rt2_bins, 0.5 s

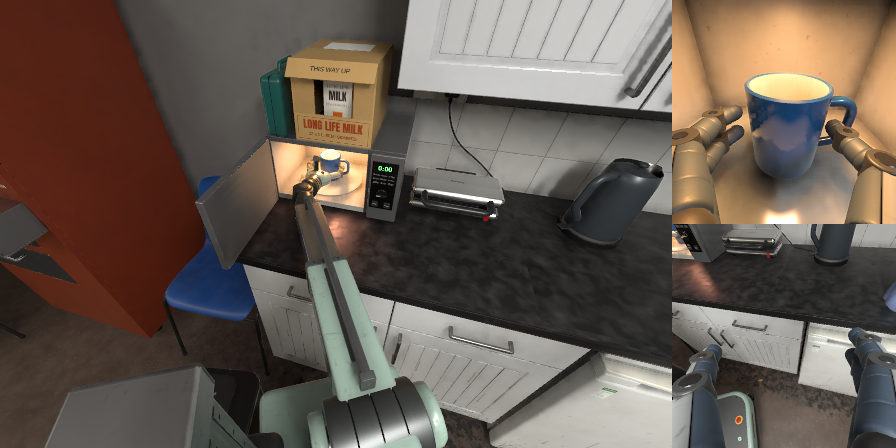R 547 25 163, 19 82 -54, 97 -23 0, 126, tips 0 -75 146, 12 74 147, -12 74 147. L 143 1009 63, 49 86 -15, 87 -50 0, 86, tips 0 53 146, 12 -50 147, -12 -50 147. Camera -23 83 617, 15 73 -67, 98 -21 0

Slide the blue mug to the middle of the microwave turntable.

0 128 128 128 128 128 128 0 128 128 128 128 128 128 128 128 128 105 88 131 128 128 128 0 128 147 128 128 112 129 128 113 129
